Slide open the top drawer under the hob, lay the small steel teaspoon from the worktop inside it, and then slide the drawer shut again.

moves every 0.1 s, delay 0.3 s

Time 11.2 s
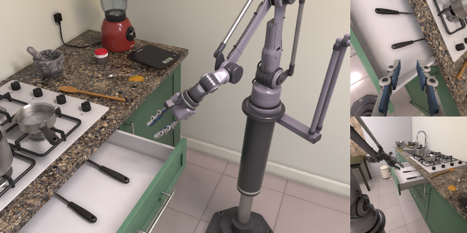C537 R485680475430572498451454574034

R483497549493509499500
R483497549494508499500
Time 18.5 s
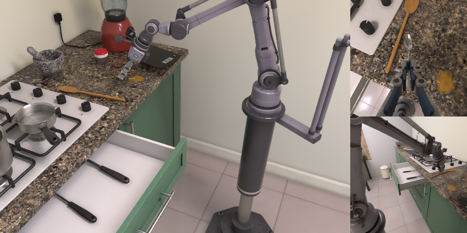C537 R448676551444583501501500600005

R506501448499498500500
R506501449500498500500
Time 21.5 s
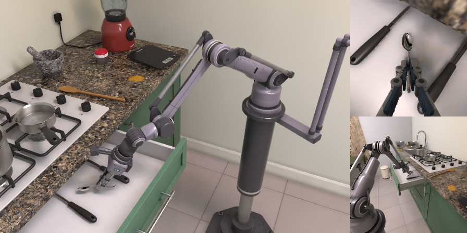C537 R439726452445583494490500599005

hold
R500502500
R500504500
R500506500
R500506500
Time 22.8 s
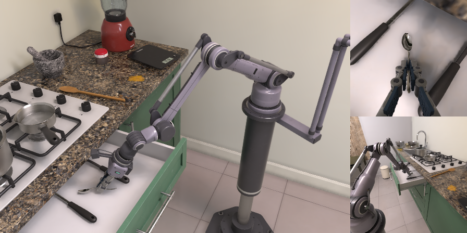C537 R439729452444583494490500599005

hold
R500500500500500500520
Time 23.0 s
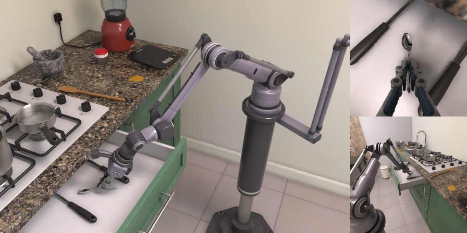C537 R438729452445583494490500599005

hold
R500499500
hold
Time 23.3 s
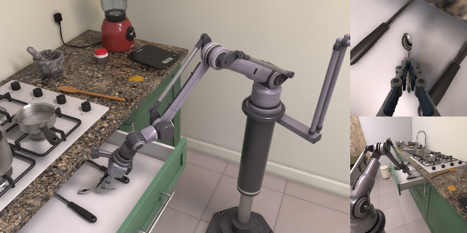C537 R438729452445583494490500599006

hold
hold
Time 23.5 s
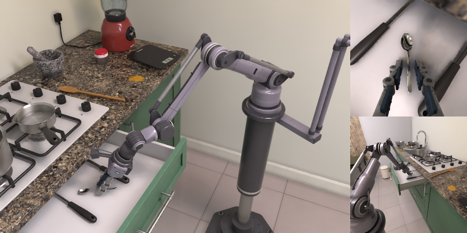C537 R438729452445583494490500599026

R502492499
R505482498
R510470496
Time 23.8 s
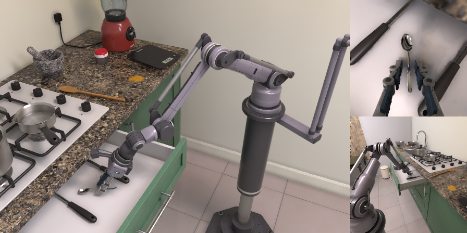C537 R438728452445583494490500599026

R515460493
R521455490
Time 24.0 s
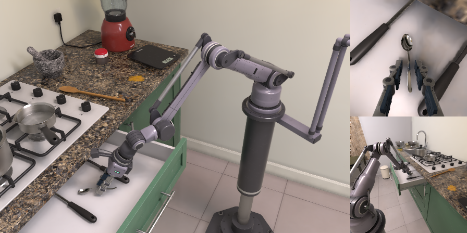C537 R439727452445583494490500599026

R524454489500499500500
R527456488
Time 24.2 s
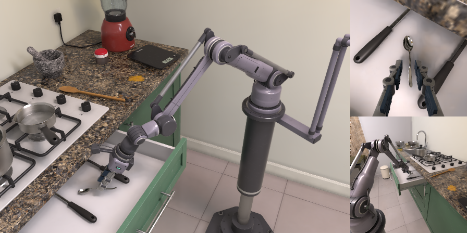C537 R441721451445583494490500599026

R529460487501498501500
R533469486504495502500
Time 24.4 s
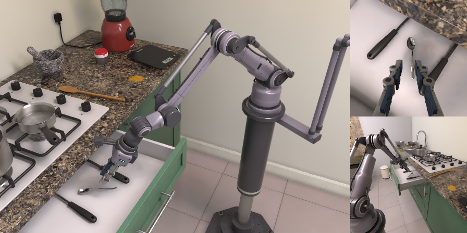C537 R445711449445583494490500599026

R537478485506491503503
R540488484508488504500
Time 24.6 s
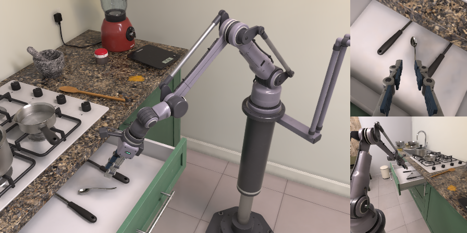C537 R451701446445583494489500599026

R542495484510486505500
R543498483511485506500
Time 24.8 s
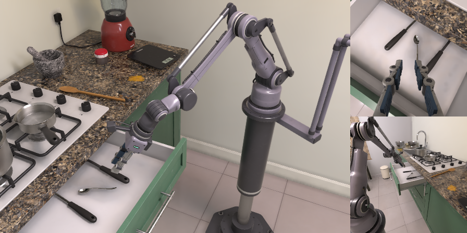C537 R459693443444583494486497599026

R544499483511485505500
R544500483511486505500
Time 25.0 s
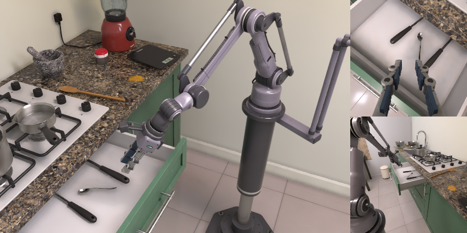C537 R468690440442581494477491597029

R544500483511486505503
R542501484512486505500
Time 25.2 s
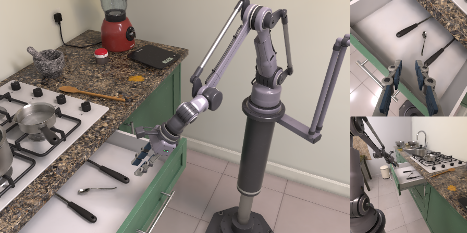C537 R477690436439579494467482592029

R538504484512486505500
R532508485512487505500
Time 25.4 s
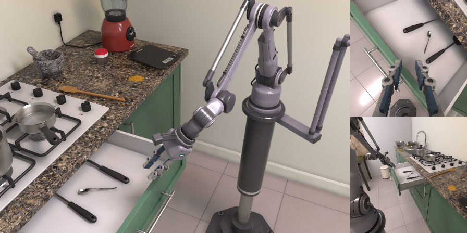C537 R487689432436577493458472586029

R526512487512487505500
R517518490512487504500
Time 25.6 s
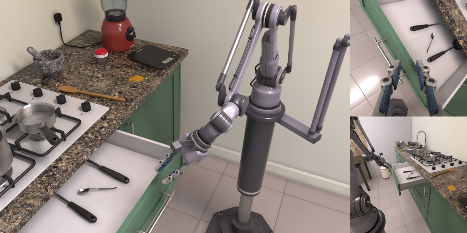C537 R497690429434575493450463578032

R509524492513487504500
R500529493513487505500
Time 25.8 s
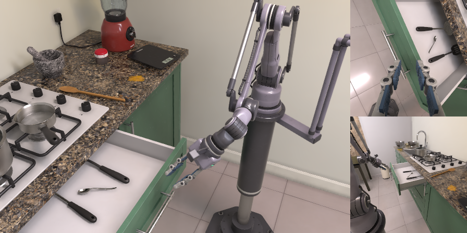C537 R504691426431572493444454569032

R492534495513488505500
R486535496511490504500
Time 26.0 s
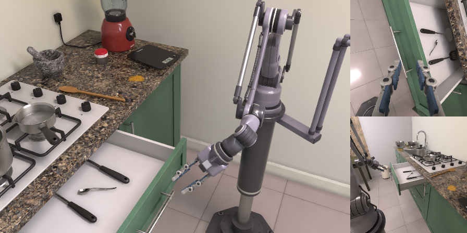C537 R509695423429570493440446558032

R482532497509492503500
R480527498506495502500
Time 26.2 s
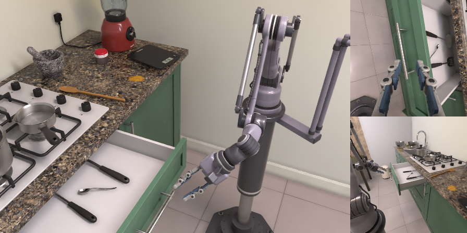C537 R509701422427568493437438546032

R480522499
R481519499501499500500
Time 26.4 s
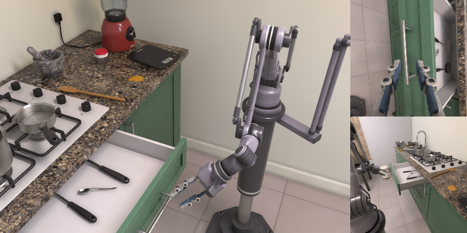C537 R506709421425566493436431535032

R483516499
R487511498
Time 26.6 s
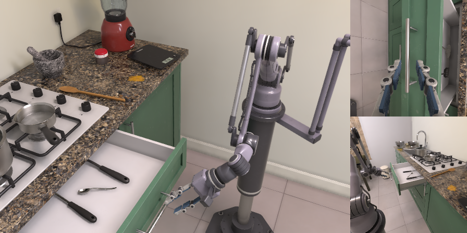C537 R502716420424564493437428529032

R491507499
hold
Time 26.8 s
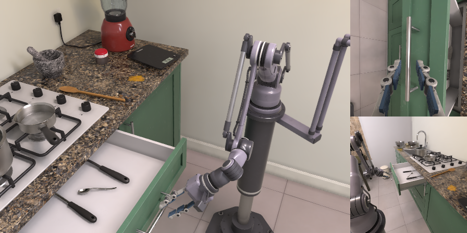C537 R497720420424564493436428528032

R499501500
R500500500500500500468
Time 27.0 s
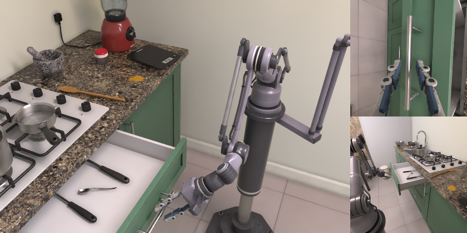C537 R494723420424564493436428528032

hold
hold
